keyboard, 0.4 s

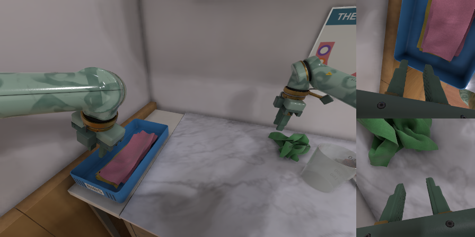R 408 303 437, -1 100 0, -35 0 -94, 34. L -230 273 270, -42 90 15, 84 45 -31, 26. Base. Head -25 32. Camera 424, 0 53 85, 100 0 0

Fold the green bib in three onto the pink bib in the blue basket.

R> d2 f1 w2 q2
